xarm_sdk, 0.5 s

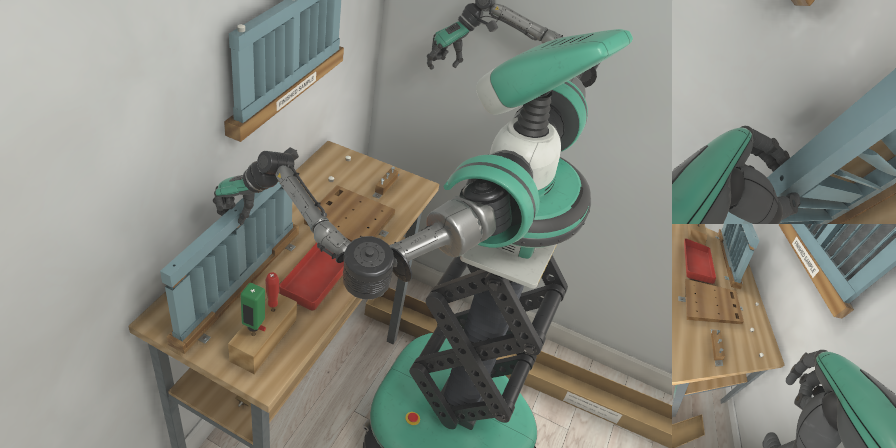R 401 -479 317, 0 0 -100, 70 71 0, 41, tips 16 9 116, 15 85 118, 6 43 74, -9 40 66, -21 39 59. L 568 369 244, 2 17 -99, -100 -1 -2, 23, tips 15 -27 124, 23 -65 126, 6 -66 125, -10 -43 56, -22 -42 51. Base. Camera -174 1272 1291, 34 -65 -68, -86 -50 6
right.set_servo_cartesian([401.5, -478.8, 316.6, -180.0, 0.4, 135.6])
right.set_gripper_position(359)
right.move_thumb(15.5, 8.6, 116.3)
right.move_index(15.1, 84.9, 117.7)
right.move_middle(6.0, 43.4, 74.2)
right.move_ring(-9.4, 40.4, 65.6)
right.move_little(-21.4, 38.8, 59.1)
left.set_servo_cartesian([568.1, 369.3, 244.0, -178.9, 9.9, -89.1])
left.set_gripper_position(203)
left.move_thumb(14.6, -27.5, 124.1)
left.move_index(23.4, -65.1, 125.6)
left.move_middle(6.0, -65.8, 125.0)
left.move_ring(-10.4, -42.6, 56.1)
left.move_little(-22.0, -42.0, 50.7)
base.move(0.0, 0.0, 0.0)

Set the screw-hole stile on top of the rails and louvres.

right.set_servo_cartesian([401.2, -479.2, 316.5, -180.0, 0.4, 135.6])
right.set_gripper_position(357)
right.move_middle(6.0, 43.4, 74.3)
right.move_ring(-9.5, 40.5, 65.6)
right.move_little(-21.3, 38.8, 59.2)
left.set_servo_cartesian([568.0, 368.3, 229.8, -178.8, 9.9, -89.2])
left.set_gripper_position(71)
left.move_thumb(17.0, -45.4, 118.4)
left.move_index(22.6, -55.4, 123.3)
left.move_middle(5.7, -57.9, 122.0)
left.move_ring(-10.7, -42.8, 56.1)
left.move_little(-21.5, -41.6, 51.2)
base.move(0.0, 0.1, 0.0)
